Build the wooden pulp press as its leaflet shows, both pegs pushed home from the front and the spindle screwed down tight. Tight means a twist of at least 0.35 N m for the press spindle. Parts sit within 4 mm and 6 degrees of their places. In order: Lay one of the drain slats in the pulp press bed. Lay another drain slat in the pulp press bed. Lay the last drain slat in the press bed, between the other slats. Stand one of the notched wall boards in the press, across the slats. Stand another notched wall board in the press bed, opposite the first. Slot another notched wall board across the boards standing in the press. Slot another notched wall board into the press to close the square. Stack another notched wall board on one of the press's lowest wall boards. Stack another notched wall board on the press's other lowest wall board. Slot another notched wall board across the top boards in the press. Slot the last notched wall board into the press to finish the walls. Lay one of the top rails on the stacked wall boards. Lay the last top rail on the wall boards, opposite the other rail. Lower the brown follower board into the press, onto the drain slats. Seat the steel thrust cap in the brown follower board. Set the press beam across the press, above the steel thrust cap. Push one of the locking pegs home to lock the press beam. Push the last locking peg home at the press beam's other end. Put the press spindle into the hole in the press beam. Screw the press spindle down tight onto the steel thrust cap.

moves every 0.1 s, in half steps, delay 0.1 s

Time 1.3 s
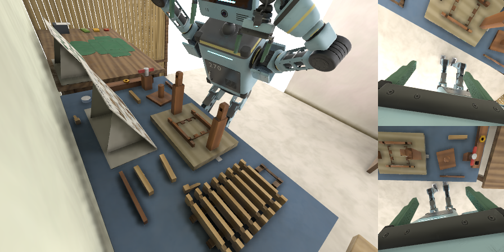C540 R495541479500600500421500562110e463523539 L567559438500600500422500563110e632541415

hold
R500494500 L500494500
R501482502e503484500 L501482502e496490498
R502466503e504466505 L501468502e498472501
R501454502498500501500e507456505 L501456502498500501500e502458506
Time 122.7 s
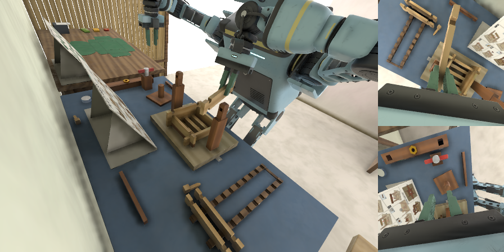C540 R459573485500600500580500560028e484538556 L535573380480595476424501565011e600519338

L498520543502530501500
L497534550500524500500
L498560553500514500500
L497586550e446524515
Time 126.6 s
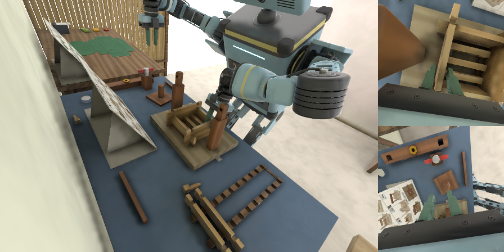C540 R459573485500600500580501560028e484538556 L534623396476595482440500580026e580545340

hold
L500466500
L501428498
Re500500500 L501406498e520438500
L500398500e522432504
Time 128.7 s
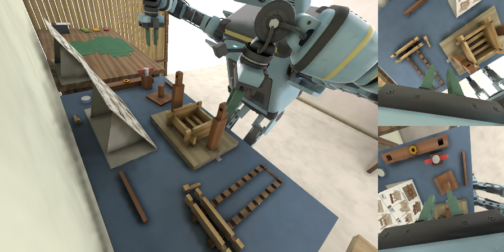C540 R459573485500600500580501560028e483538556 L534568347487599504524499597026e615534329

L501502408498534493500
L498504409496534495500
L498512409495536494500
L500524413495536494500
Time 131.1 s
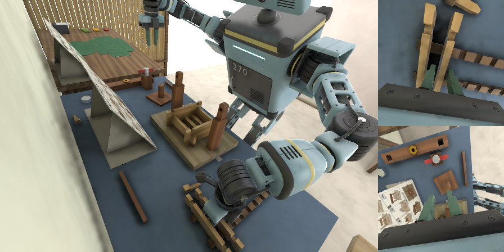C540 R459573485500600500580501560028e483538556 L534639306500600500580499560026e606565329

L500500500500500500474
hold
hold
hold
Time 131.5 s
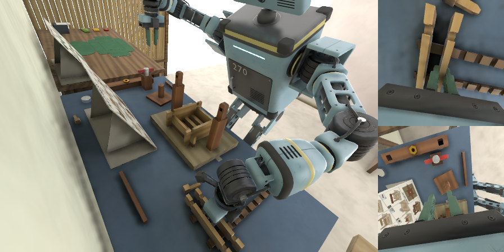C540 R459573485500600500580501560028e483538556 L534639306500600500580500560012e606565329

hold
hold
L500468503
L498434506
L492416521e509458494
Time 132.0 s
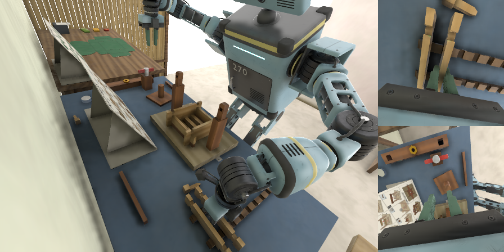C540 R459573485500600500580500560028e483538556 L534632307500600500580500560011e607562328

L486414539e505456496
L478424559e496466499
L472438574e490472503
L470448583
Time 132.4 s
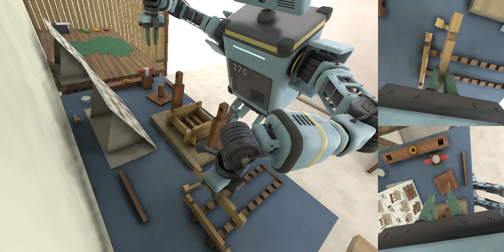C540 R459573485500600500580500560028e483538556 L530616319500600500580500560011e607554328

L469452584
L468464589
L467474590e463484512
L465486594e459486514
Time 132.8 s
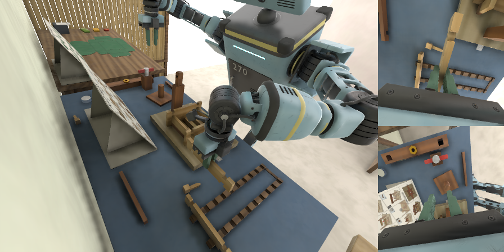C540 R459573485500600500580500560028e484538556 L523608339501600500580499560011e600551330

L465496594499502502500
L466500595
L466496595
L466500595e443496530
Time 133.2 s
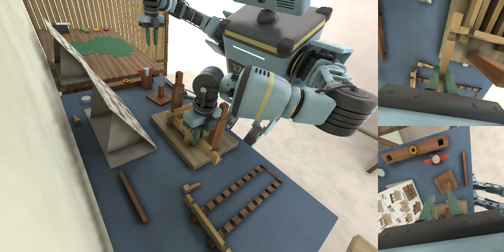C540 R459573485500600500580501560028e483538556 L516607360500600500580500559011e589550334

L466500595e443496532
L466500595e442496537
L466502595e442500541
L467504590e441502546
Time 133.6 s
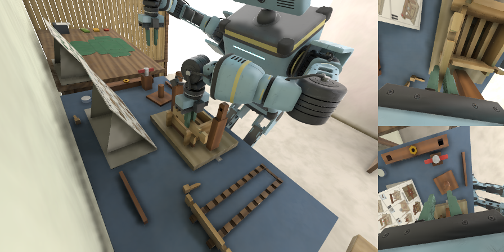C540 R459573485500600500580501560028e483538556 L509607382500600500580500559011e576549343

L472512581e452504541
L481520556
L491526528
L496518512
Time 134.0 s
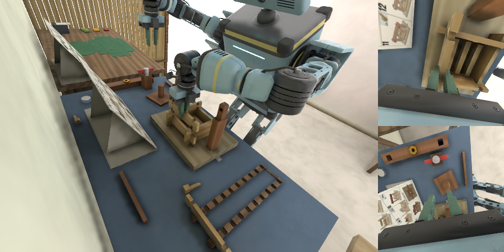C540 R459573485500600500580500560028e483538556 L504611394501600500580500559011e568551350

hold
hold
hold
L500502500502498501500
L502504501500498503500
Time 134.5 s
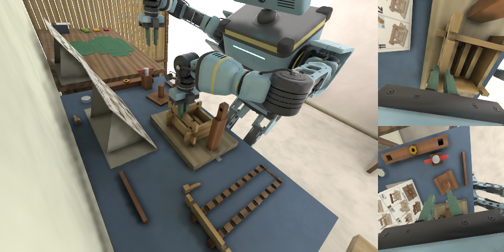C540 R459573485500600500580501560028e483538556 L504612395500600500580500560011e568552350

L502506501500498503500
L502508501
L500510500
L500512500
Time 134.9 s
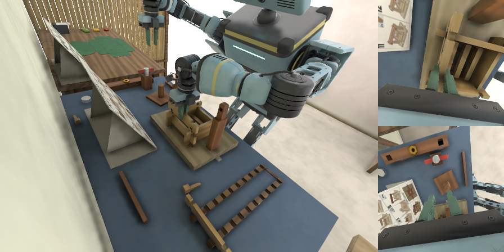C540 R459573485500600500580501560028e483538556 L504614395499600501580501561011e568553349

L500512500
L500512500
L500510500
L500510500
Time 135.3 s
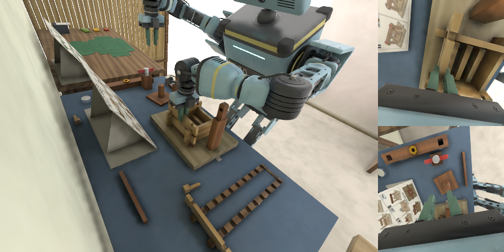C540 R459573485500600500580501560028e483538556 L504617395499600501580501561011e568554350

L500512500
L500512500
L500510500
L500508500
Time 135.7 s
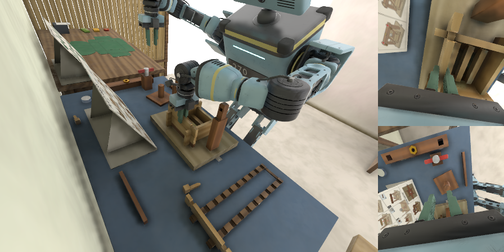C540 R459573485500600500580501560028e483538556 L504619395499600500580501561011e568556350

L500500500500500500500
hold
hold
hold
hold
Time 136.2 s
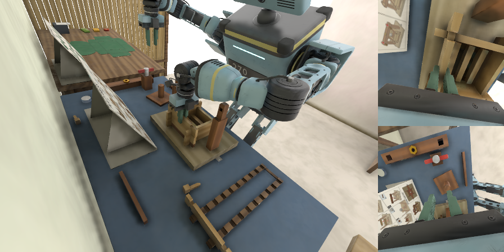C540 R459573485500600500580501560028e483538556 L504619395499600500580501561011e568556350

hold
L500500500502500501515
hold
hold
hold
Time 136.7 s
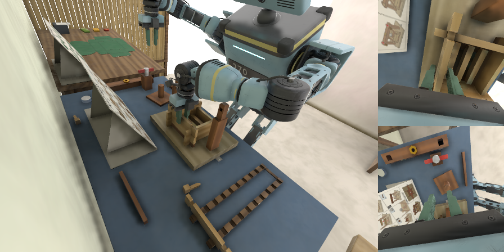C540 R459573485500600500580501560028e483538556 L504619395499600501580501561026e568556350

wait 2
L501466496
L503434490
L509430464
L516444435
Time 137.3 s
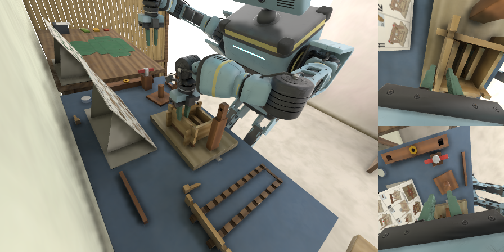C540 R459573485500600500580501560028e483538556 L505610393498600501580501561026e570551347

L520468413e545480464
L522490404e552490461
L524498401e549500464
L526500399e550504467
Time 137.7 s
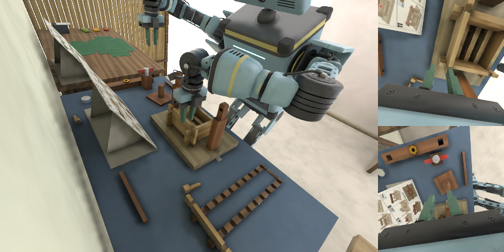C540 R459573485500600500580500560028e483538556 L509604374499600501580501561026e582548339

L524500401e549502472
L526502399e546504475
L526502399e544502478
L524500401e535500484
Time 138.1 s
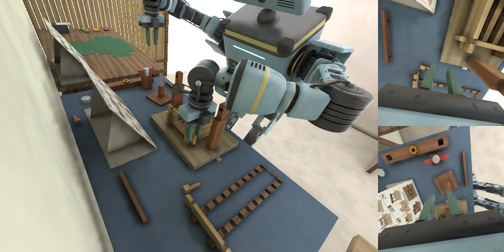C540 R459573485500600500580501560028e483539556 L514604351498600501580501561026e592549333

L524498401498502499500
L524500401
L524504401500500500500
L523502400
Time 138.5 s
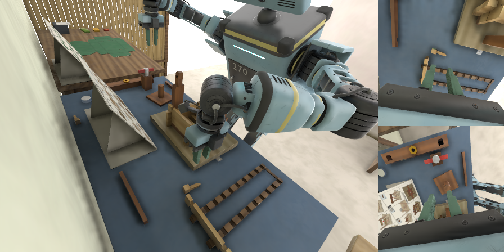C540 R459573485500600500580501560028e484538556 L520603329499600501580501560026e599550330

L524504401
L524510405e501500498
L520536420
L514564441
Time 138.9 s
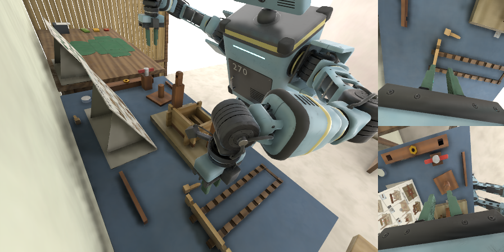C540 R459573485500600500580501560028e483538556 L525607305498600501580501560026e599552330

L508590466
L501598488
L500600500
L500592503e485538506
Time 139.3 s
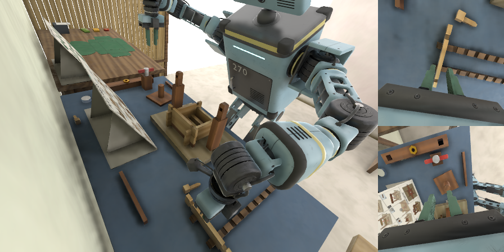C540 R459573485500600500580501560028e483538556 L526625301499600500580501560026e597562331

L500572503500500500500
L500548500
L500524500
L500506500
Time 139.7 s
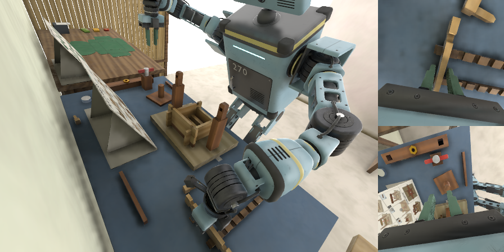C540 R459573485500600500580501560028e483538556 L526639301499600500580501560026e595567333

hold
hold
L500500500500500500474
hold
hold
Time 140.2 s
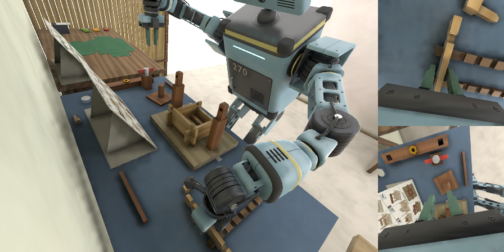C540 R459573485500600500580501560028e483538556 L526639301498600500580501560014e595567333

hold
hold
hold
L500468507
L500434517
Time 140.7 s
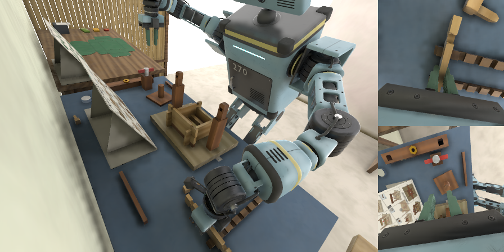C540 R459573485500600500580500560028e483538556 L526637301498600500580501560011e596566332

L502416534
L503414550
L501418558e526454489
L501420566
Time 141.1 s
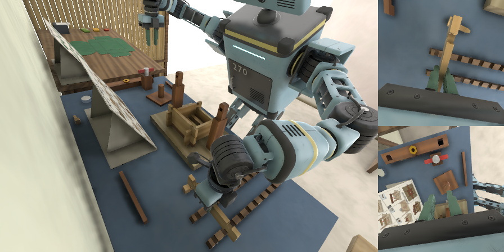C540 R459573485500600500580501560028e483538556 L526619311498600500580502560011e603557329

L502424574
L502428577500500500500
L502430577
L501432578
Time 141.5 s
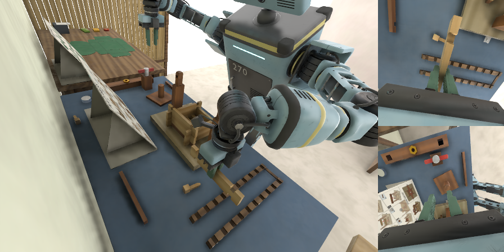C540 R459573485500600500580500560028e483538556 L527602328498600500580502560011e606550328

L502436581e495468504
L502438584e491466506
L504438585e487466508
L502442587e478470509
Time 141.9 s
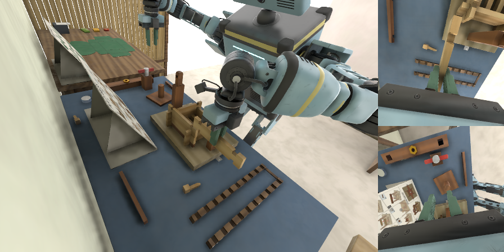C540 R459573485500600500580501560028e483538556 L528588347498600500580501560011e605542329

L501448588e475468514
L502452591
L503456592
L502462597
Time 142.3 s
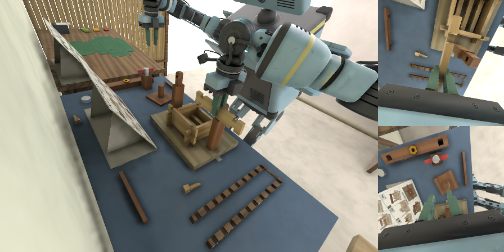C540 R459573485500600500580500560028e483538556 L529578367499600500580501560011e599536332

L503470600
L504478601500500500500
L503488602e456474529
L503500600e452476534
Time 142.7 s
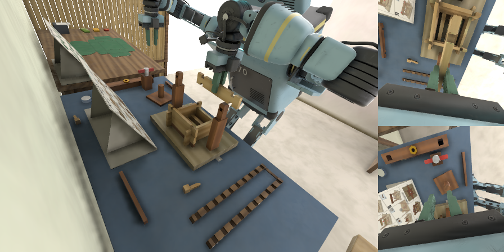C540 R459573485500600500580501560028e483538556 L530573389499600500580501560011e589530338

L504518598e450490533
L503536592502500501500e448504533
L501560578e452518527
L500578563e456526525
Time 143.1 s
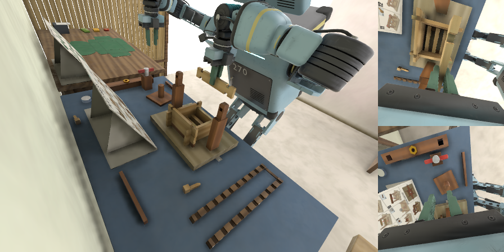C540 R459573485500600500580501560028e483538556 L531581409499600500580501560011e577530346

L502590547
L502594531
L501594518
L500588510
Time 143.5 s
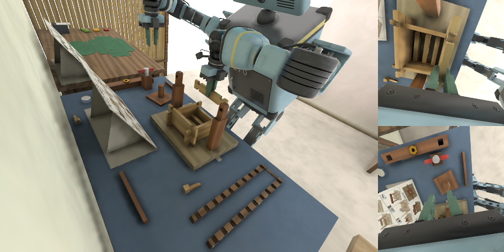C540 R459573485500600500580501560028e483538556 L532602417499600500580501560011e570540349

L499566504e492534501
L500544503e494516505
L500522500e499506502
Le499502502
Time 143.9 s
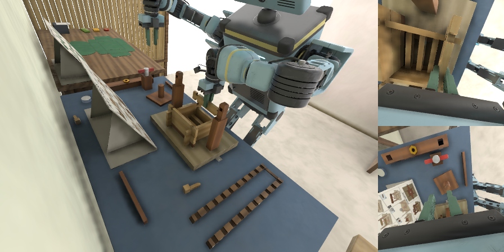C540 R459573485500600499580501560028e484538556 L532613418499600500580501560011e569545350

hold
hold
hold
hold
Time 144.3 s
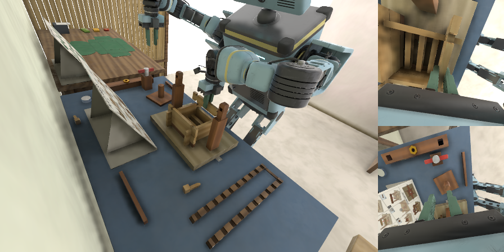C540 R459573485500600500580501560028e484538556 L532613417499600500580501560011e569545349

L503500500
L505504496501498498500
L505506496
L504508498
L502510501
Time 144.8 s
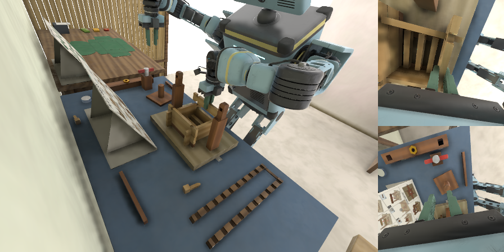C540 R459573485500600500580501560028e483538556 L533614417499600501579500561011e569546349

L500512500
L500512500
L500510500
L500510500
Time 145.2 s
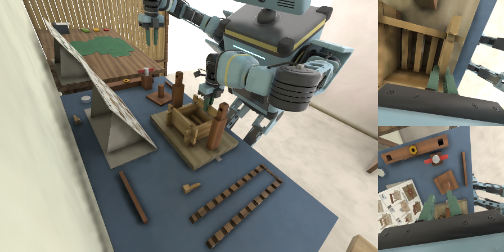C540 R459573485500600500580501560028e483538556 L533617417499600501579500561011e569548349

L500512500
L500500500
hold
hold
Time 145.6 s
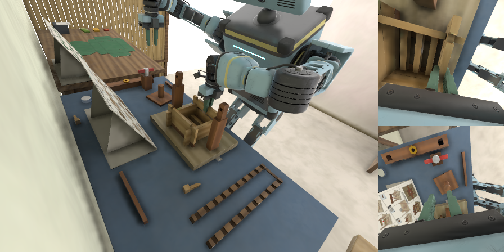C540 R459573485500600500580501560028e483538556 L533617417499600501579500561011e569548349

hold
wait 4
L500502500500502500500
hold
L498504499500502500500
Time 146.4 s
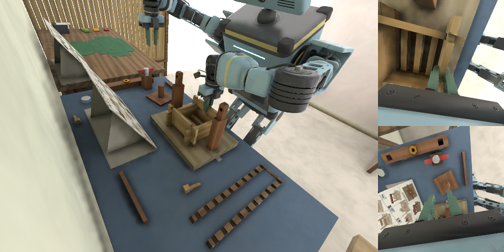C540 R459573485500600500580501560028e484538556 L533617417499600501580500560011e569549349

hold
L500502497
L501502498
L500504500
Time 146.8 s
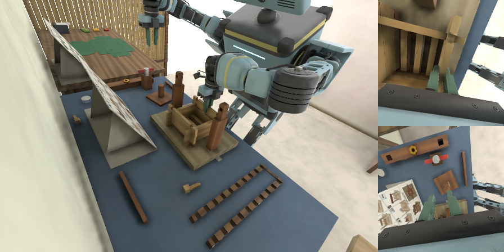C540 R459573485500600500580501560028e484538556 L533618417499600501580500560011e569549349

L500504500
hold
L500502500
hold
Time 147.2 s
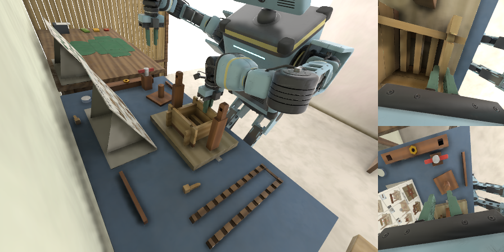C540 R459573485500600500580501560028e484538556 L533619417499600501580500560011e569549349

hold
L500500500500500500515
hold
hold
